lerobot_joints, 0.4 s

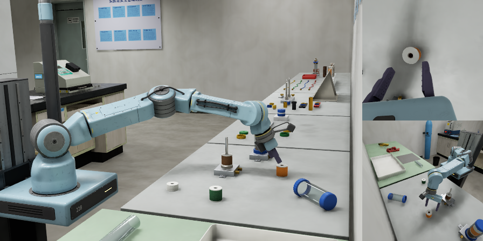R joints 131 -75 113 55 62 67 126, 750 349 71, 41 23 -88, 49 -87 -1, 62. Torso joints 528. Camera 967 -1145 498, -35 92 -18, 93 36 -3
{"j1.pos": 131.4, "j2.pos": -75.2, "j3.pos": 113.3, "j4.pos": 54.7, "j5.pos": 62.4, "j6.pos": 66.9, "j7.pos": 125.8, "grip.pos": 86, "t1.pos": 527.5}

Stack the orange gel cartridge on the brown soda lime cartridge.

{"j1.pos": 132.6, "j2.pos": -77.5, "j3.pos": 113.1, "j4.pos": 51.0, "j5.pos": 63.0, "j6.pos": 66.5, "j7.pos": 127.9, "grip.pos": 86, "t1.pos": 527.4}
